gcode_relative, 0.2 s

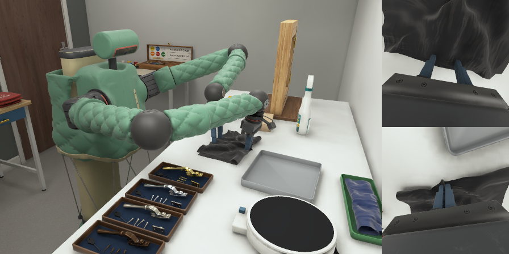R 739 21 15, -11 1 -99, -11 -99 0, 3. L 593 37 17, 11 -1 -99, -10 -99 0, 46. Base. Camera 1003 -1059 558, -41 83 -39, 90 45 0

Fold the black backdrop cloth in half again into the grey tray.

T1 G91 G1 X0.0 Y0.0 Z0.0 A0.0 B0.0 C0.0 S0.0
T2 G91 G1 X-1.7 Y0.3 Z5.2
